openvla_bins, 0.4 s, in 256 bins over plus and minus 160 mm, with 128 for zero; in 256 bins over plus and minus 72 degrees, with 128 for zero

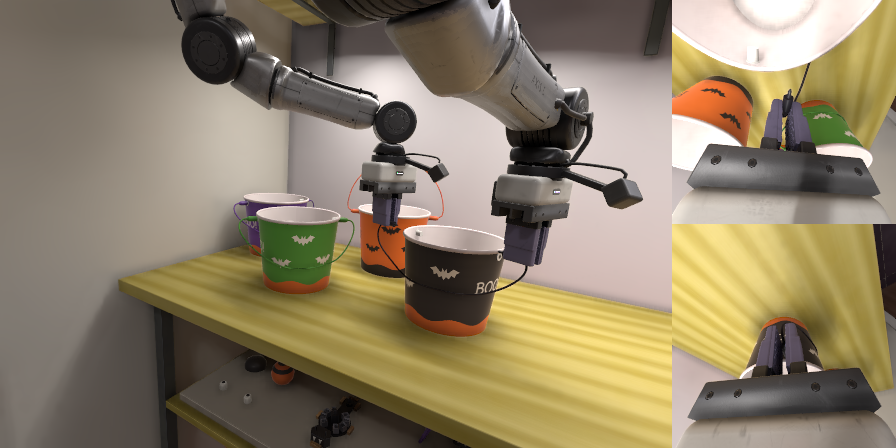R 252 39 472, -6 98 21, -82 7 -56, 8. L 93 -11 667, -6 98 20, -82 7 -57, 9. Base. Camera 275, 6 -98 -21

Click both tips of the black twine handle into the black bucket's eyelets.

139 135 142 128 127 128 1 149 137 139 128 127 128 0 128 128 128
